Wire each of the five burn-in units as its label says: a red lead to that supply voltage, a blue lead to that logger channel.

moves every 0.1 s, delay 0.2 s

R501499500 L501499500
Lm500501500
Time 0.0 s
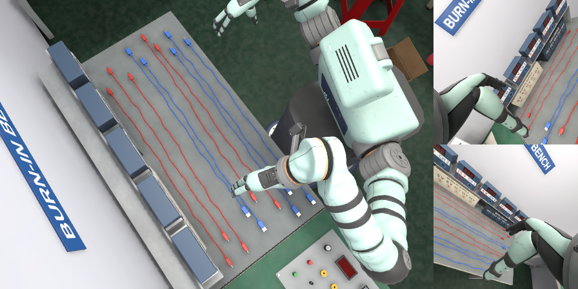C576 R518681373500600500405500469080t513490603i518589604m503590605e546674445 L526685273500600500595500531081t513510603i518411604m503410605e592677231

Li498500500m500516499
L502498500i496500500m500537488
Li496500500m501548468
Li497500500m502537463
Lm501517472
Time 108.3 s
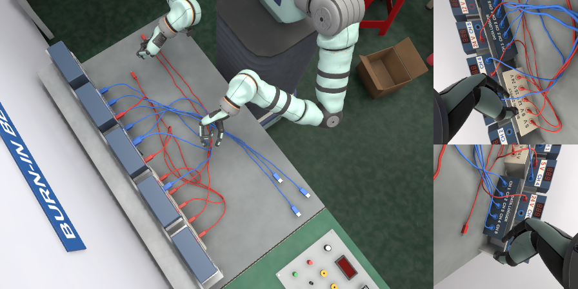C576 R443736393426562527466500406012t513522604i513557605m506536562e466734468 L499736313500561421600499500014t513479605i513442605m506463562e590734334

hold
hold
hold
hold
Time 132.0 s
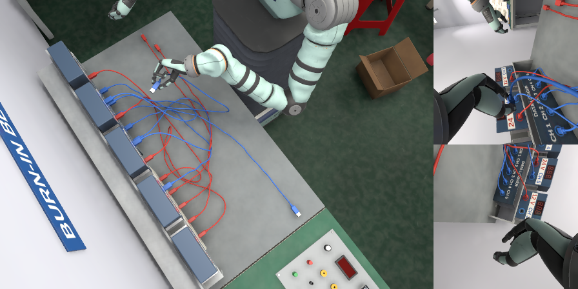C576 R419736428426561527466500406013t512521604i513558606m506536563e468734505 L458727359437559449575526439004t513472604i513449605m506463553e564739346

L445502535498514497500
L445502533498513497500
L447503530496512495500e447458505
L451505524493510491500e447451508
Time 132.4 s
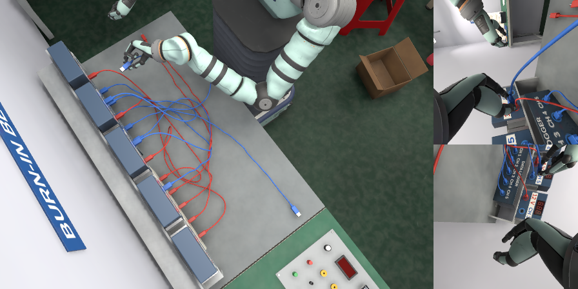C576 R419736428426561527466500406013t512521604i513558606m506536563e468734505 L434729376431560460562521424004t513472604i513449605m506463553e541730347

L458505513492506490500e455455514
L466505502493503492500
L475504496496501494500
L483502494498500497500
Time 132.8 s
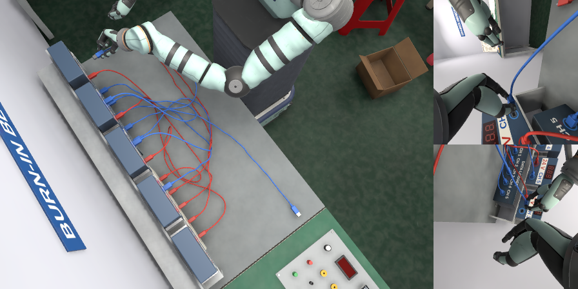C576 R419736428426561527466500406013t512521604i513558606m506536563e468734505 L412732386433565464552506415004t513472604i513449605m506463553e519712352

L491501495
L497499497
hold
hold
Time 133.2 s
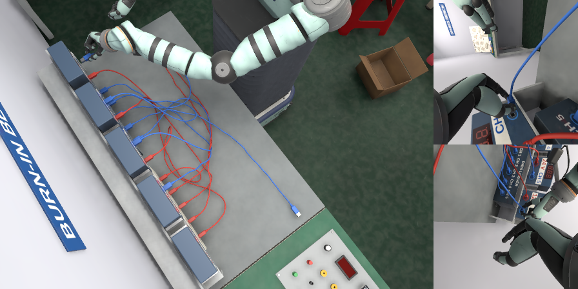C576 R419736428426561527466500406013t512521604i513558606m506536563e468734505 L404734384436567462551500414004t513472604i513449605m506463553e511704357

hold
hold
hold
L503499499
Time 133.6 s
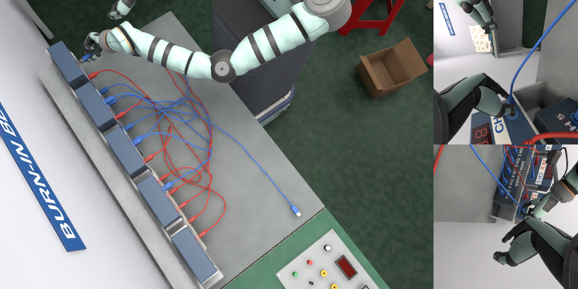C576 R419736428426561527466500406013t512521604i513558606m506536563e468734505 L403733384436567462551500414004t513472604i513449605m506463553e511704358

L504499499
hold
hold
hold
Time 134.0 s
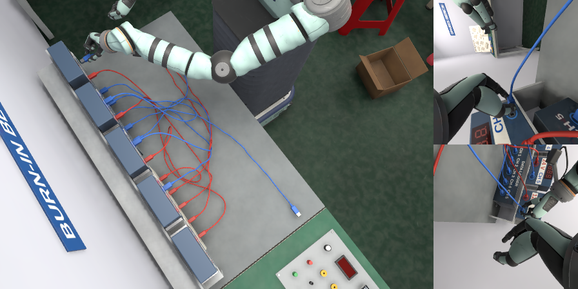C576 R419736428426561527466500406013t512521604i513558606m506536563e468734505 L404734384436567462551500414004t513472604i513449605m506463553e512704357

L500498499499500502500
L498498497499500503500
L498499497
L498498497
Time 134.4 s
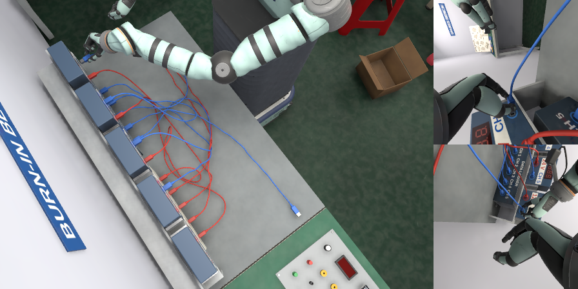C576 R419736428426561527466500406013t512521604i513558606m506536563e468734505 L403734384435566461551500414004t513472604i513449605m506463553e512704357

L498498497500500501500
L498498497
hold
hold
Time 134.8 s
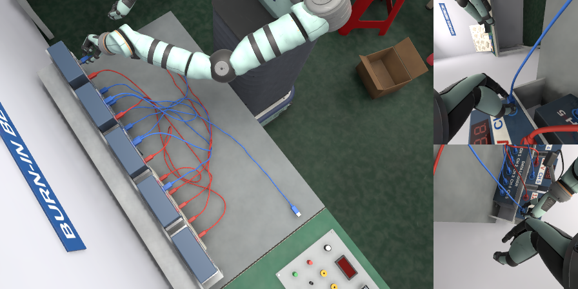C576 R419736428426561527466500406013t512521604i513558606m506536563e468734505 L402734382434564461551501414004t513472604i513449605m506463553e511703358

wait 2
L499499498t501484494i503515494
L498499497t502474488i505524488m500500501
L498499495t503470485i506528485
L497499495m499500500
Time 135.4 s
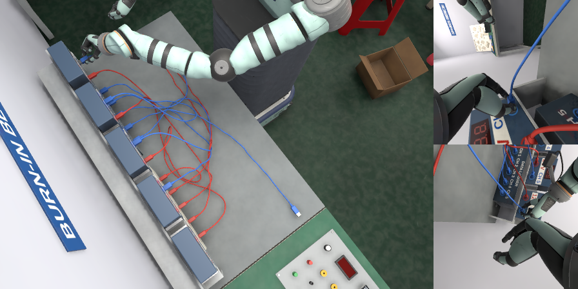C576 R419736428426561527466500406013t512521604i513558606m506536563e468734505 L401734382434564461551501414003t513471604i513449605m506463553e511703358

L496500494m500500499
L496500493i506528485
L495501492
L494501491
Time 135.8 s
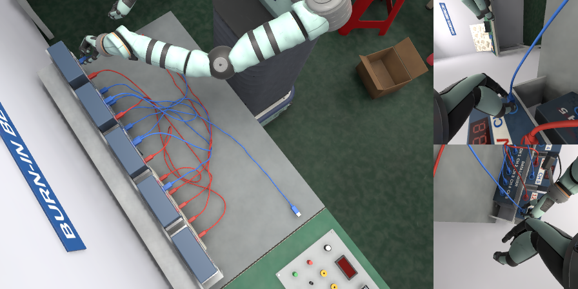C576 R419736428426561527466500406013t512521604i513558606m506536563e468734505 L400734381434564461551501414002t514470604i513449605m505463553e510701359

L496501492
L496502493
L496502493
hold
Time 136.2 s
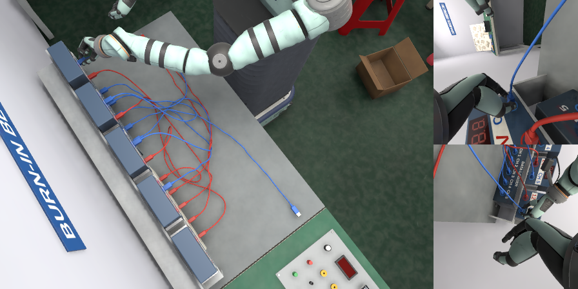C576 R419736428426561527466500406013t512521604i513558606m506536563e468734505 L399734380434564461551501414001t515470604i513449605m506463553e509700360

hold
L500502495t501478490i504522490
L503501497t500492498i501508498
R500499498500501500500 L503501498t500501500i499500500
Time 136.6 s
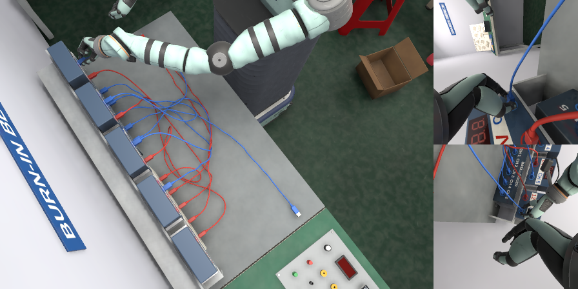C576 R419736428426561527466500406013t512521604i513558606m506536563e468734505 L399734380434564461551501414001t515470604i513449605m506463553e508700361

L503501498t501502500i500499500
R502498500500500500500 L503501499t500502500
R501498502500500499500 L505498501t500503500i500500499
R497496507501500495500 L512492507499500498500t500504500i500499499
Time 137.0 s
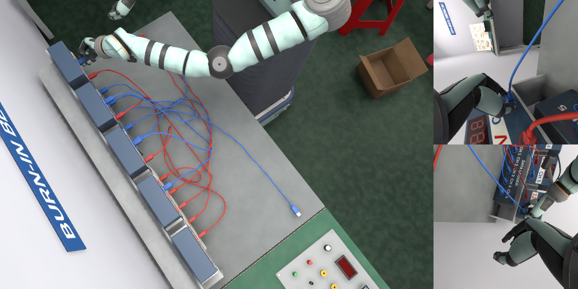C576 R419737427426562527466500406013t512521604i513558606m506536563e468734504 L399734380434564461551501414004t515471604i513445606m506463553e509701359

R491494513503501491500 L521487511499500496500
R486494519503501490500 L533486508498496492500
R483495523503501491500 L543488501497490488500t500504500i501499500m500500502
R480495529502501493500 L551493492497484489500t499504500i500499500m500500505
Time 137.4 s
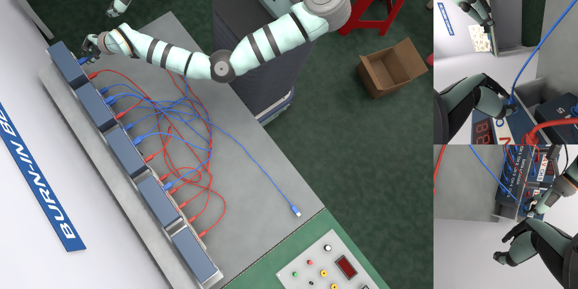C576 R416736431431566529465505406013t512521604i513558606m506536563e467733505 L403732382436566460551498414008t515474604i513444605m506463553e512703356

R476496533502501495500 L555497484497478491500t498503501i500499501e519513480
R476497536501501496500 L556501478499475494500t498502501m500500505e521515482
R477497536 L554504476499474497500m499500505
R478498534 L553505476499474499500m499500502
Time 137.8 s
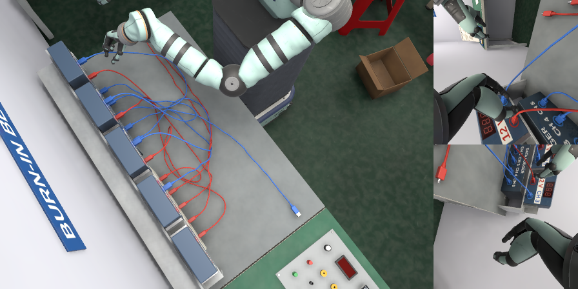C576 R407735443439573532465512407013t512521604i513558606m506536563e464726514 L425730379457572446568486428013t514478604i513443605m506463557e519708348

R480499531500500502500 L550505477499474501500m500500502
R483499527499500504500 L545506478498476503500
R486500524499500506500 L540506481497478504500
R489501520499499507500e514503510 L533506485496480505500m500500501
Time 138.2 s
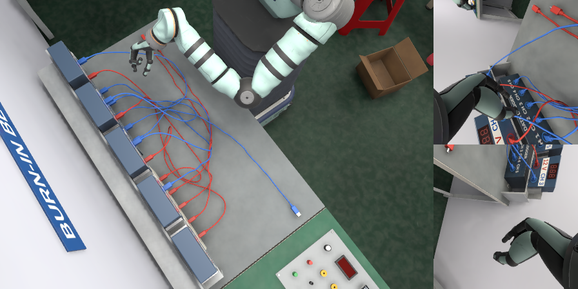C576 R397735458440574532465512407013t512521604i513558606m506536563e467719525 L448732368481572433590486458014t513479605i513442606m505463560e530719344

R491501516498499509500 L527506488494482507500
R493502512497499510500 L521506491492484508500m500500501
R496502509498499511500 L515505494492487508500
R499501505 L508502497495492505500
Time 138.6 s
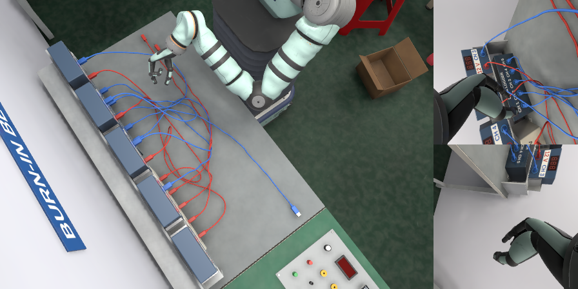C576 R391735467433568529465506406013t512521604i513558606m506536563e473720530 L463735361495567426599493487014t513479605i513443606m506463562e540730347

R501499501499500503500
hold
R501498499500500500500
L502499500
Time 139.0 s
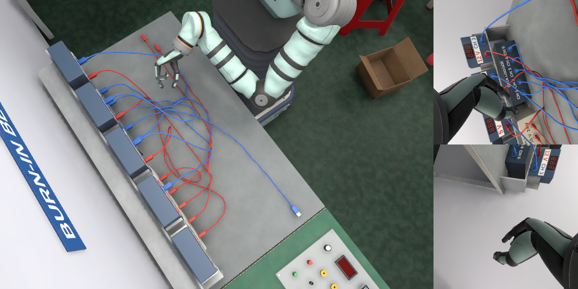C576 R389736470426562527466500406013t512521604i513558606m506536563e478722532 L467736359500561421600500500014t513479605i513443606m506463562e543733349

R502498500
hold
B500505500
B500514500
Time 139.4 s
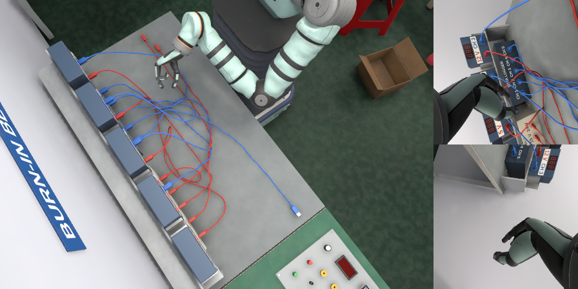C576 R389736470426562527466500406013t512521604i513558606m506536563e478722532 L467736359500561421600500500014t513479605i513443606m506463562e543733349

B500524500
B500533500
B500542500
B500549500
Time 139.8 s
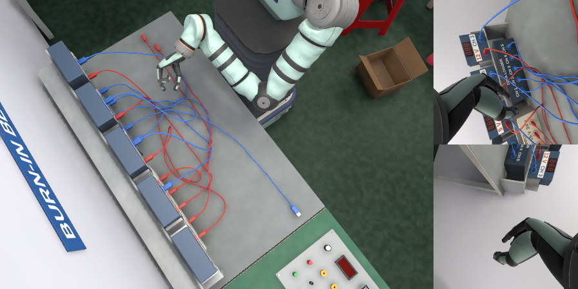C576 R392737466426562527466500406013t512521604i513558606m506536563e481722527 L469736356500561421600499500014t513479605i513443606m506463562e546733344

B500555499
B500561499
B500565500
B500567500
